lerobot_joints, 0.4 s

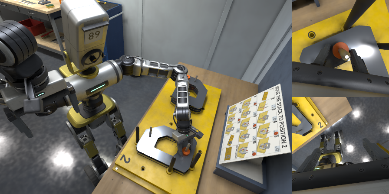R joints -13 147 50 81 146 -114 37, 332 -230 466, 0 0 -100, 0 -100 0, 110. L joints 81 48 -87 98 -111 68 39, 541 199 53, 39 -10 -91, -26 -97 0, 52. Torso joints 421. Base. Camera 675 -241 814, -50 50 -70, 68 73 4
{"right_j1.pos": -12.6, "right_j2.pos": 146.6, "right_j3.pos": 50.4, "right_j4.pos": 80.5, "right_j5.pos": 146.0, "right_j6.pos": -113.8, "right_j7.pos": 36.6, "right_grip.pos": 100, "left_j1.pos": 80.8, "left_j2.pos": 48.0, "left_j3.pos": -87.2, "left_j4.pos": 98.5, "left_j5.pos": -111.5, "left_j6.pos": 67.7, "left_j7.pos": 39.0, "left_grip.pos": 47, "t1.pos": 420.9, "forward.pos": 0.0, "left.pos": 0.0, "turn_left.pos": 0.0}

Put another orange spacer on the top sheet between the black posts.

{"right_j1.pos": -12.6, "right_j2.pos": 146.6, "right_j3.pos": 50.3, "right_j4.pos": 80.6, "right_j5.pos": 146.0, "right_j6.pos": -113.8, "right_j7.pos": 36.6, "right_grip.pos": 100, "left_j1.pos": 83.7, "left_j2.pos": 48.1, "left_j3.pos": -85.5, "left_j4.pos": 98.9, "left_j5.pos": -108.7, "left_j6.pos": 71.2, "left_j7.pos": 38.2, "left_grip.pos": 47, "t1.pos": 421.0, "forward.pos": 0.0, "left.pos": 0.0, "turn_left.pos": 0.0}
